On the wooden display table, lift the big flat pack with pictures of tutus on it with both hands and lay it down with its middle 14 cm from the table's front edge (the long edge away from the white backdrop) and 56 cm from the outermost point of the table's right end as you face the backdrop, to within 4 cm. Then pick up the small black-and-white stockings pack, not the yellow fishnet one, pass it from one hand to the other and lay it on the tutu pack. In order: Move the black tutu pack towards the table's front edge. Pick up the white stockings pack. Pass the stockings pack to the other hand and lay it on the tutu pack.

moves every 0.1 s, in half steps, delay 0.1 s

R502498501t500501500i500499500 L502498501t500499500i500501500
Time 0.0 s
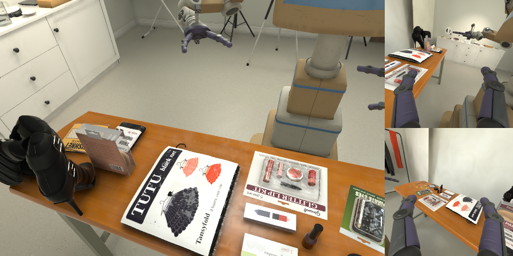C543 R507586430526507404404495474126t500426646i500574647e535581527 L619605390402507521519478596126t500575646i500426647e722590417

R498494492500502500500t500512500i500488500 L494500499498500499500t500488500i500512500
R491488476503508499500 L483502493495500497500
R481480452506514497500t500511499i500489499 L465506485491498495500t500489500i500511500
R473474431511520497500t500507499i500490499 L447512476488498493500t500493500i500511500
R465468416511524497500t500506500i500489500 L435516472484498491500t500494500i500511500
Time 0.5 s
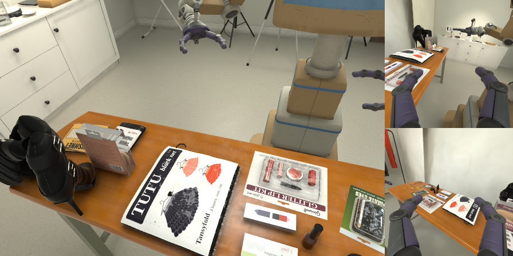C543 R503583420517511402402497482103t500440646i500559647e533584522 L612607387403511519517483597104t500561646i500440647e717592413

R464466410512528495500t500506500i500488500 L432516470483498490500t500495500i500511500
R462462406514530496500t500506500i500495500 L430516469481498489500t500494500i500504500
R462462409514528496500t500507500i500495500 L431514472481498489500t500493500i500504500
R462462409514528496500t500507500 L431514472483496490500t500493500i500504500
R462464409512528495500t500500501i500491500 L433516473483496490500t500502500
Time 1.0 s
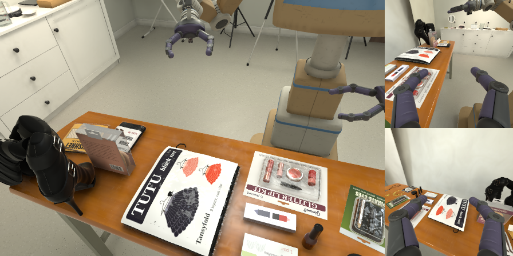C543 R492575396495522403400502506082t500450646i500548647e518588504 L593612379404522515515497599084t500551646i500450647e702595404

R463462407512528495500t500501500i500499500 L432516470483496490500t500497500i500514499
R465464408514528496500t500502500e430472388 L432514470483498490500t500498500i500501500
R465464408514528496500t500506500i500494500 L434514471483498490500
R463462407514528496500t500502500i500501500 L432516470481496489500t500498499
R462464409513528498500e477460363 L434516471481496489500
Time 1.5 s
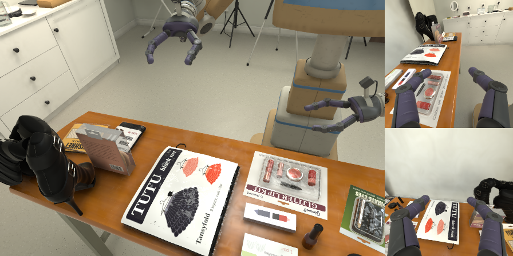C543 R482567374475532409404504528074t500453646i500544647e503582482 L576616371406532510514510599077t500549646i500455647e688594398

R462462409513528498500i500504500e512472346 L433514473483496490500t500499500
R466462407514528496500e536474350 L434514471483498490500
R468460403514528496500e534460369 L431514472482498492500
R470464407514526496500e511442405 L434514471482496492500
R468466410514526496500e493418424 L434514474483496490500
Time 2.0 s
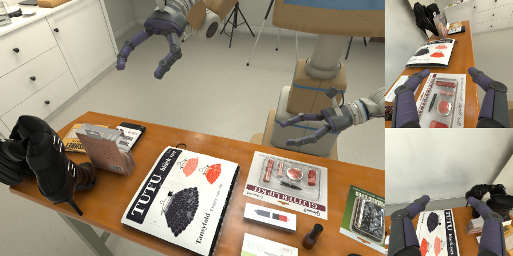C543 R470558346454545424415503553078t500452646i500547647e505569442 L556622362409541501513526596077t500547646i500453647e667589391

R470470427511522497500e487414442 L446510478484496491500
R479476449507518500500 L461506484490498494500
R490486473503510502500 L482502492493498496500
R499492490 L495496497
R503496499
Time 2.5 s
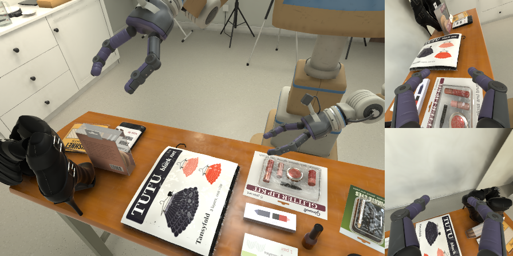C543 R465554334445550433423500564078t500452646i500547647e504555432 L547624358411545496513534593077t500547646i500453647e657583389

R503496502500500500500
hold
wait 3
R507494504 L504494505
hold
R507494504 L505496503
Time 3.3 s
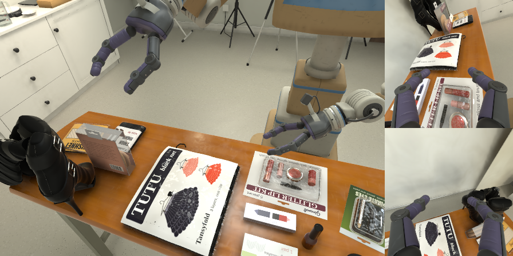C543 R465554334445550433423500564078t500452646i500547647e504555432 L547624358411545496513534593077t500547646i500453647e657583389

hold
hold
hold
L503494502
R503500502
R503504502e507510495
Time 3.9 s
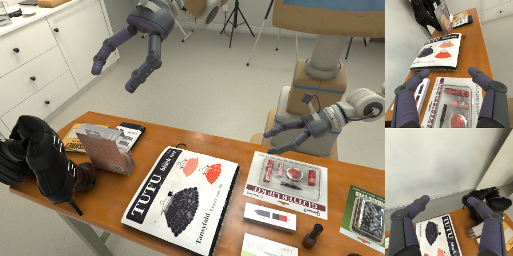C543 R465553335445550433423500564078t500452646i500547647e504555432 L547624359411545496513534593077t500547646i500453647e658584389

R503506502e510518494 Le497506494
R503510502e508522493 Le499510495
R503512502e507522495 Le499514495
R503516502e506524494 Le499516495
R503518502e506526494 Le500518493
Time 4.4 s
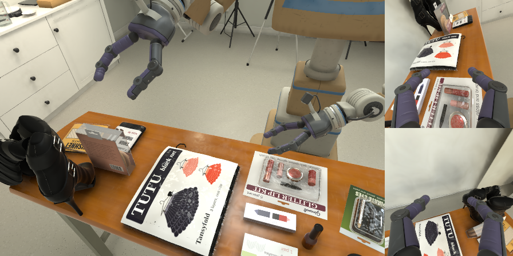C543 R465558334445550433423500564078t500452646i500547647e506562431 L547624359411546496513534593077t500547646i500453647e659588389

R503522502e506530494 L502494501e498522492
R503526502e506534494 Le498524492
R502526504e506534494 Le499526490
R503528502e506536494 Le499528490
R503532502e506540494 Le497530489
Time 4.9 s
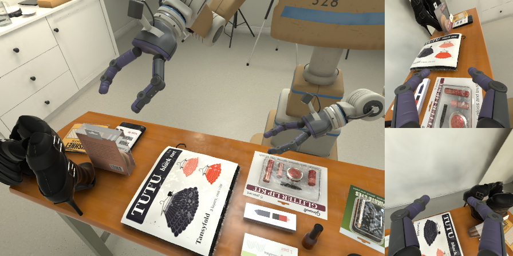C543 R465565335445550433423500564078t500452646i500547647e508572430 L547624359411546496513534593077t500547646i500453647e659595387

R503534502e506542494 Le495530488
R503536502e504542493 Le495530488
R503538502e504544493 Le494530487
R503540502e504546493 L503496502e494530487
R503540502e503546495 Le492530486
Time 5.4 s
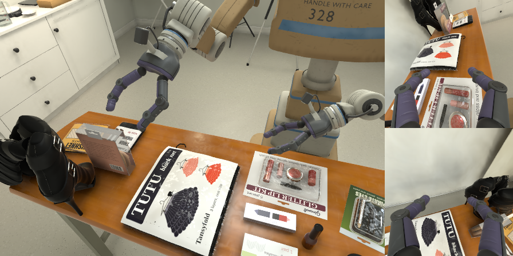C543 R465576334445550433423500564078t500452646i500547647e509584429 L547624359411546496513534593077t500547646i500453647e659604385

R503544502e503548495 Le490530485
R503544502e504548493 Le490530485
R503544502e506548494 Le488528484
R503544502e505548496 Le488526484
R502540501e503544495 Le488524484
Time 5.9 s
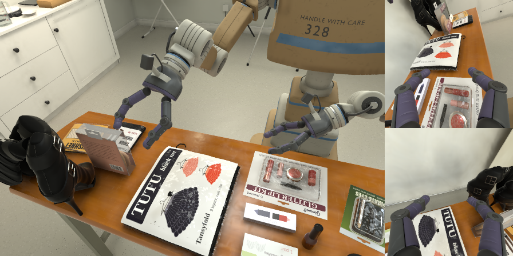C543 R465589335445550433423500564078t500452646i500547647e511598428 L547624358411545496513534593077t500547646i500453647e657612381

R502536501e502542492 Le487524483
R503536502e502544492 Le487524483
R503540502e502546492 Le484524484
R503540502e502546492 Le484522484
R503538502e502544492 Le485520482
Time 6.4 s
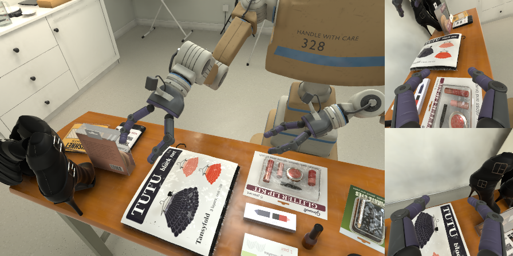C543 R465599334445550433423500564078t500452646i500547647e511608428 L547624359411545496513534593077t500547646i500453647e655618378

R502538504e502544492 Le485520482
R501540503e502546492 Le483520481
R502540501e502546492 Le483518481
R503536502e502542492 Le485516482
R503534502e502540492 Le485514482
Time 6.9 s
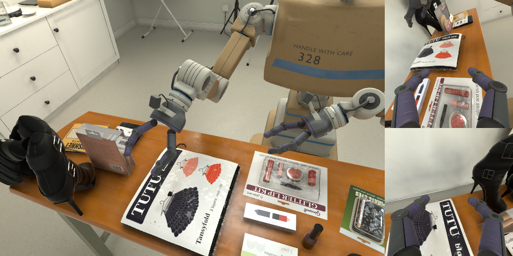C543 R465611335445550433423500564078t500452646i500547647e512623426 L547624358411545496513534593077t500547646i500453647e650625373

R503532502e501540491 Le485514482
R502530501e500540488 Le485514482
R502528501e500538488 L502498501e485514482
R503524502e502534489 Le487510486
R503520502e502528492 Le490508490
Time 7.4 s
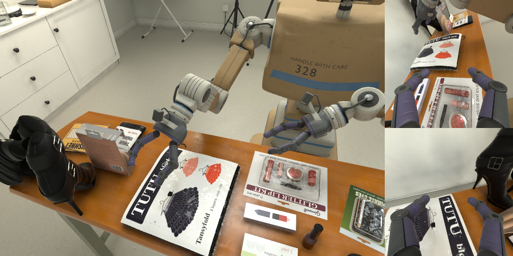C543 R465620335445550433423500564078t500452646i500547647e512633424 L547624358411545496513534593077t500547646i500453647e646629369

R503518502e501522494 Le492506491
R502518501e501520494 Le493506492
R502514501e501518494 L503500502e495506493
R503510502e503514495 Le497506494
R503506502e503510495
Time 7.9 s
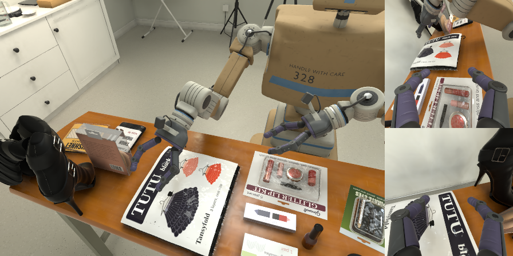C543 R465625335445550433423500564078t500452646i500547647e512639423 L547624358411545496513534593077t500547646i500453647e644630367

R503504502e503506495
hold
R502498501
hold
hold
hold
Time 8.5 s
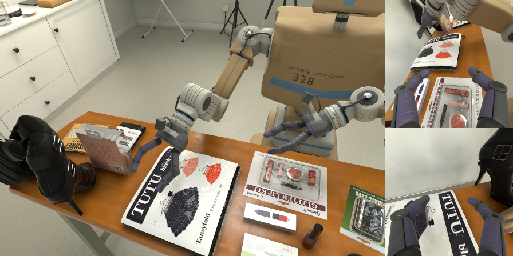C543 R465625335445550433423500564078t500452646i500547647e512640423 L547624358411545496513534593077t500547646i500453647e644630367

Le509496492
Le521486480
Le529478473
Le533474471
R500500500 L495502501503500502500e522478478
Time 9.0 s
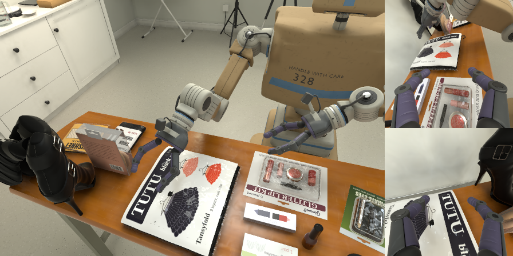C543 R465625335445550433423500564078t500452646i500547647e512640423 L547624358411546496513534593077t500547646i500453647e649626362

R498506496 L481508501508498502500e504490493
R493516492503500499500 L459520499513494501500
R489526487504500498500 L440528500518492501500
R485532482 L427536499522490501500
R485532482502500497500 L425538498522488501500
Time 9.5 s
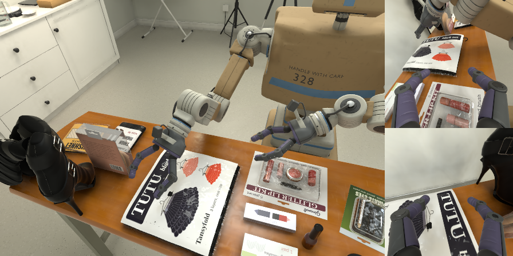C543 R462631332446552434423500564078t500452646i500547647e514640422 L534630358411545497508521597077t500547646i500453647e644625365

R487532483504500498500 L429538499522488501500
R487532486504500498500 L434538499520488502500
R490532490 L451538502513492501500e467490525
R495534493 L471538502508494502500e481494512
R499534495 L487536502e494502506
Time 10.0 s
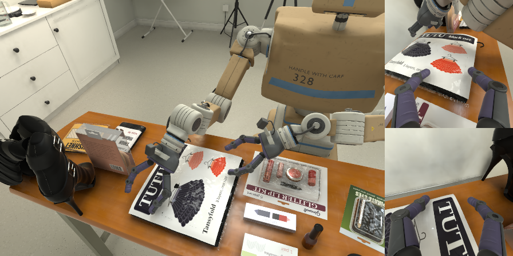C543 R459641328447555435423500564078t500452646i500547647e515640420 L519641357411546497500506600077t500547646i500453647e634624371

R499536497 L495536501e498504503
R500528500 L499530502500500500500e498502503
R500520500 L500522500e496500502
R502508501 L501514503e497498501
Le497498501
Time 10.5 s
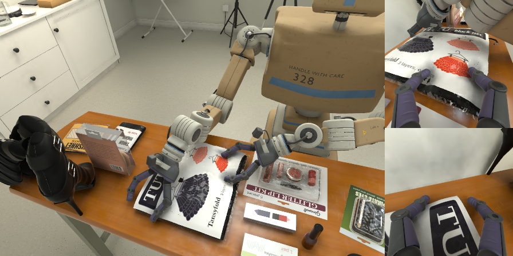C543 R458648327447554435423500564078t500452646i500547647e516642422 L518647357411545497499506600076t500547646i500454647e634624372

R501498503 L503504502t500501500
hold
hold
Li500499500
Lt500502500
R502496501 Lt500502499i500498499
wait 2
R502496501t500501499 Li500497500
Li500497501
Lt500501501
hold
